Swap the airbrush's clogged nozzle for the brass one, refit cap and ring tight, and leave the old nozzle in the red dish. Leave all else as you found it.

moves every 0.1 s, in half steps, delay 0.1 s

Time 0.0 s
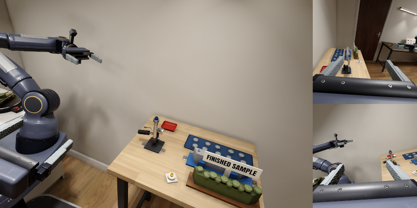C528 R442568327518507598595526481110e365523283 L428560442578513439440488421110e322544429

hold
B502504503
B508514511
B515528522
B520540531
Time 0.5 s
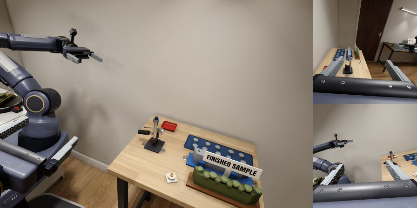C528 R445568331516507598595525483110e369523285 L429559446580513441442489419110e323544430

B524548537
R502500504 B526551539
B525548537
B522543534
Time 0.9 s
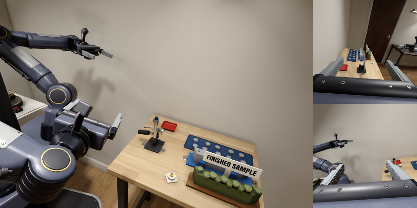C528 R465568359505507600596526493110e392523303 L437560472586513450451488414110e332544443

B517533527
B510520516
hold
L494496494
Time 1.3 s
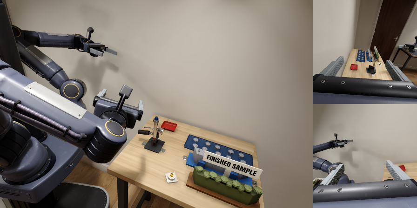C528 R476568377498507600597526500110e409523318 L440560488589513456457488410110e338544453

hold
hold
hold
hold
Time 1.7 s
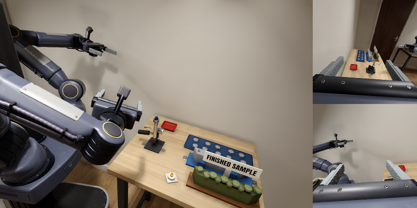C528 R475568376498507600597526500110e409523318 L439560487589513456457488410110e338544453

hold
R504502506494500500500
R509508512486500501500
R517512523478502505500
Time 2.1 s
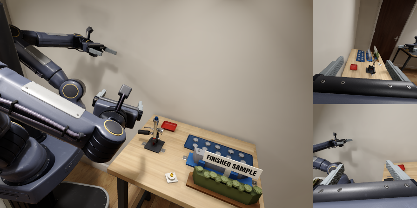C528 R476568377498510599597526499110e409523318 L439560487589513456457488410110e338544453

R521518529472502509500
R524520531467502510500
R526522533463504510500
R526520533463506512500
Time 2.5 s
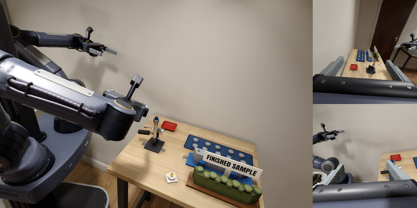C528 R481573383498531595595531492110e410523320 L439560487589513456457488410110e338544453

R526520531463506512500
R528522531463508510500
R526520531463508510500
R524520531463508510500
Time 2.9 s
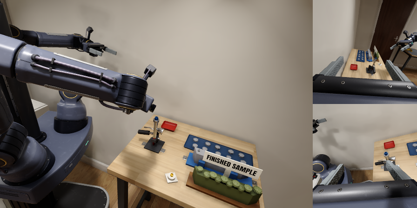C528 R487577390499556583591535478110e414522325 L439560487589513456457488410110e338544453

R525518529466510508500
R527518529466510508500
R527518529464510508500
R527518529464510508500
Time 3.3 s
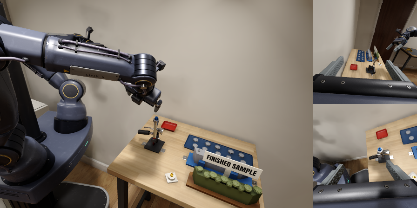C528 R493581397499576565587533463110e420522333 L439560487589513456457488410110e338544453

R525518527464512506500
R525518527466512506500
R527516527464512504500
R527516527464514504500
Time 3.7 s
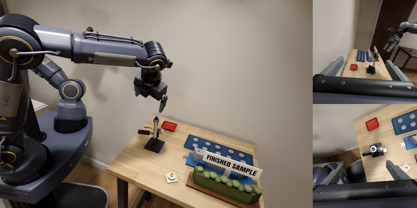C528 R499585403499591542581525447110e427524346 L439560487589513456457488410110e338544453

R525518527466514502500
R525524527464514502500
R525530525464512502500
R523546523468512500500
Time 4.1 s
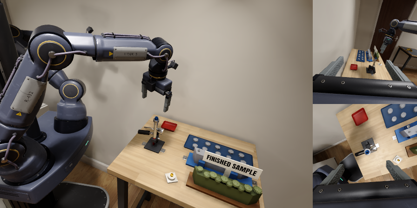C528 R504590410500599516575511434110e434529363 L439560487589513456457488410110e338544453

R519560517474514501500
R510554508486512499500
R504538500496506500500
R498520498500502500500
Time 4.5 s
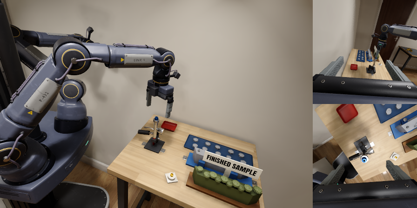C528 R508602413500600500568500427110e439537375 L439560487589513456457488410110e338544453

hold
hold
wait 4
R498498496
hold
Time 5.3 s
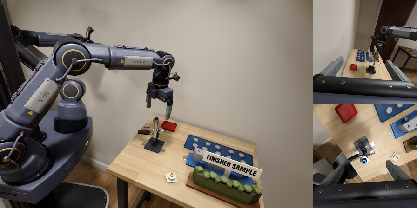C528 R508603413500600500568500427110e439537376 L439560487589513456457488410110e338544453

hold
R498498498
hold
R498502498500504500460
R498512500500508500460
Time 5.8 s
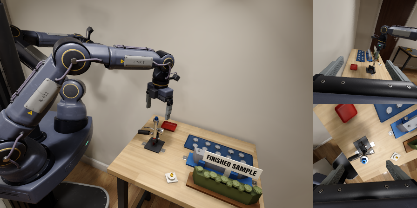C528 R508603413500600500568500427110e439537375 L439560487589513456457488410110e338544453

R498522500500510500460
R498528500500512500460
R498530500500510498460
R498528500500504498460
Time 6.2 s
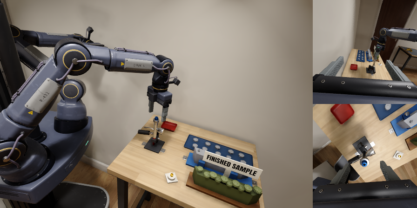C528 R508608413500600500562500421072e440538376 L439560487589513456457488410110e338544453

R498528498
R498524498
R498516498
R498506498
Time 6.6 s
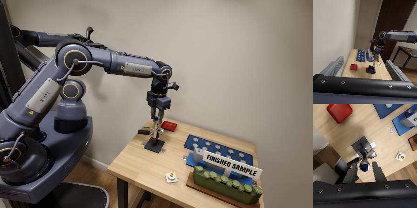C528 R508614413500600500561499421039e440538377 L439560487589513456457488410110e338544453

hold
hold
R498498498500500500461
hold
hold
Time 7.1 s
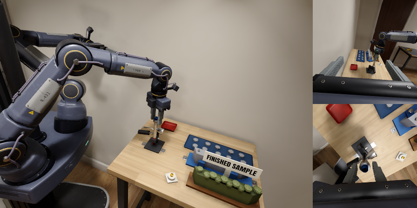C528 R507614413500600500561499421038e440538377 L439560487589513456457488410110e338544453

hold
hold
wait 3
R500498498500456500500
R500498498500412500500
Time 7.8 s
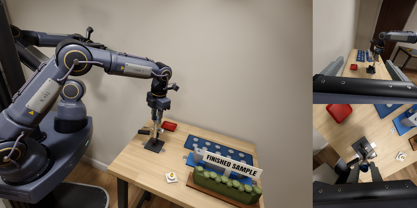C528 R507614413500600500561499421027e440538377 L439560487589513456457488410110e338544453

R500498498502396500500
R500496498500392502500
R500496500500392500500
R500496500502392500500
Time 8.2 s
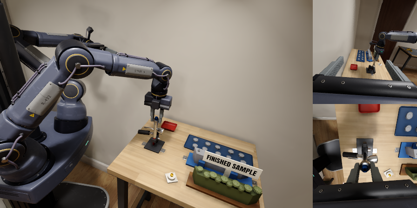C528 R507614413500600500598500480027e442539373 L439560487589513456457488410110e338544453

R500494500502394500500
R498494500500394500500
R498494500500392500500
R498494498500394500500
